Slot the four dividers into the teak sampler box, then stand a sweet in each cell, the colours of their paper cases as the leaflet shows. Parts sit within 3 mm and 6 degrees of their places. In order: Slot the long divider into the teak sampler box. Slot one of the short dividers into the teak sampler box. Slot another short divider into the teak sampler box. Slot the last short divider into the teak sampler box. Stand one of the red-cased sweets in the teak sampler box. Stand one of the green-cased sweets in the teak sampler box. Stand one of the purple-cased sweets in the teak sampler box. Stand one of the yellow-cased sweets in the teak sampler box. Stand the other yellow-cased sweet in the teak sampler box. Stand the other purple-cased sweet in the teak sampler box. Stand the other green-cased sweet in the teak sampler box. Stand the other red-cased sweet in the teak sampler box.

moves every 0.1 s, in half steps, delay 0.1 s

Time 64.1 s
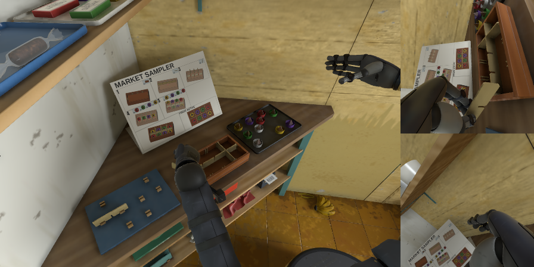C545 R593581393403519512512500599096t515488623i521606624m504606625r487607622l472604602e693612402 L480646360449580532459510409000t515461624i523448626m507447625r490458556l478458551e522630254

L555500551501536502500
L555500551501538502500
L552502551501538502500
L551508549501536502500
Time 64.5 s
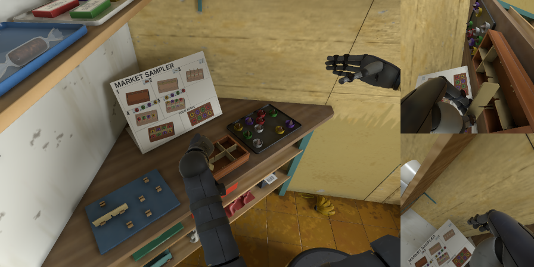C545 R593581393403519512512500599096t515488623i521606624m504606625r487607622l472604602e693612402 L492646372458579545435509424000t515461624i523448626m507447625r490458556l478458551e520631262

L548514549500536500500
L543516543500534500500
L534518534501526502500
L522514521501516502500
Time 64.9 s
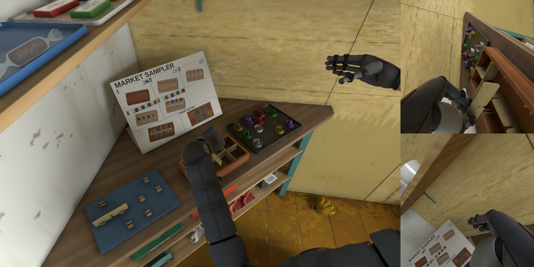C545 R593581393403519512512500599096t515488623i521606624m504606625r487607622l472604602e693612402 L502649382471578555418509443000t515461624i523448626m507447625r490458556l478458551e520634273

L509506508500508500500
hold
hold
L503504500500498500500
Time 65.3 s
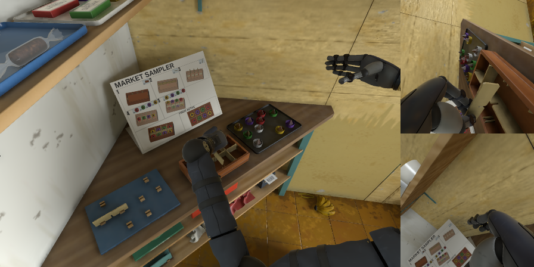C545 R593581393403519512512500599096t515488623i521606624m504606625r487607622l472604602e693612402 L504651384473578556415509448000t515461624i523448626m507447625r490458556l478458551e521635277

L504510502498496501500
L503512500497496500500
L500512500
L500512500
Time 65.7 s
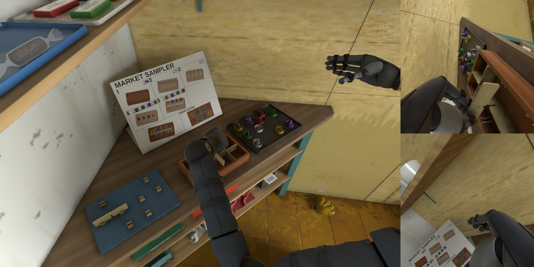C545 R593581393403519512512500599096t515488623i521606624m504606625r487607622l472604602e693612402 L504653384472579555416508446000t515461624i523448626m507447625r490458556l478458551e521635276

L502510499
L502508499
L502508499499500498500
L500510500495500496500
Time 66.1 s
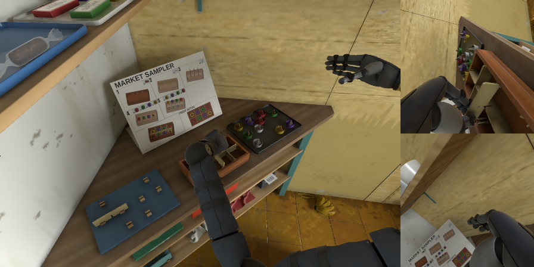C545 R593581393403519512512500599096t515488623i521606624m504606625r487607622l472604602e693612402 L504655384472579555417508446000t515461624i523448626m507447625r490458556l478458551e522636276

L498512501491500495500
L498518504494500495500
L498524504495500496500
L498526501
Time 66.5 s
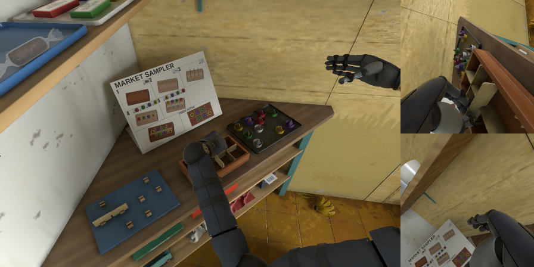C545 R593581393403519512512500599096t515488623i521606624m504606625r487607622l472604602e693612402 L504659385475582551417509445000t515461624i523448626m507447625r490458556l478458551e522636278

L500522500
L500516500
hold
hold
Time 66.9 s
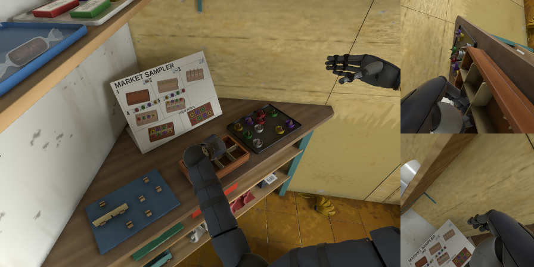C545 R593581393403519512512500599096t515488623i521606624m504606625r487607622l472604602e693612402 L504662385475583550417508445000t515461624i523448626m507447625r490458556l478458551e523637279

L500502500
Lt501492497i499503498m499504498r500499500
Lt500497499i500501499m500501499
Lt500501500i500499500m500499500r500501500
Lt500502500i500498500m500498500r500501500
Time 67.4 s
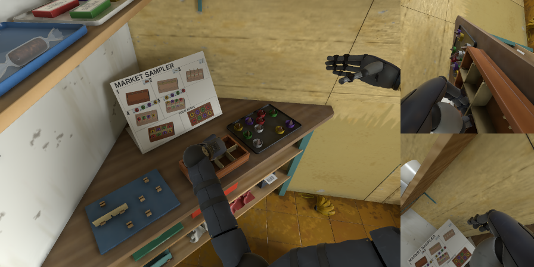C545 R593581393403519512512500599096t515488623i521606624m504606625r487607622l472604602e693612402 L504662385475583550417508445000t515462624i523448625m506447625r490457556l478458551e523637279

Lt500503500i500497500m500497500
Lt500504500i500495500m500496500
Lt500506500i501490500m500493500r500500503l500502504
L502500499500500500500t500503500i501489500r500501503l500501503
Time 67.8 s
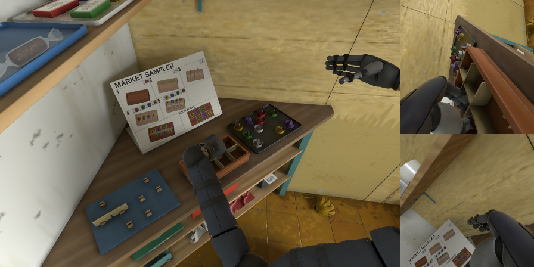C545 R593581393403519512512500599096t515488623i521606624m504606625r487607622l472604602e693612402 L504663385475583550417508445005t515465624i523445625m506444625r490458556l478458551e523637279

Li501491500r500501507l501502505
Ll501500503
L502496499i500497501l500500503
L498474497500498500500r500500502l500500502
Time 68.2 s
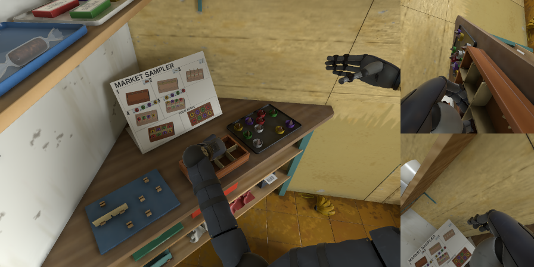C545 R593581393403519512512500599096t515488623i521606624m504606625r487607622l472604602e693612402 L504663385475583550417509445016t515468624i524435625m506438625r490460563l479460556e523637279

L492452493500496500500i501500501r500500502
L478452484500488500500i500503500l500500501
L465466474500480500500i500504500r500500501l500500501
L449478464500472500500
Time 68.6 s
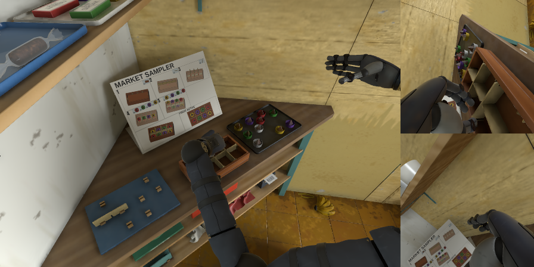C545 R593581393403519512512500599096t515488623i521606624m504606625r487607622l472604602e693612402 L501654382472583548421508440016t515468624i524435626m506438625r490459565l478460558e520634276

L439482457500466500500
L433488453500464500500l501501501
L432494451501464502500
L429498451501462502500
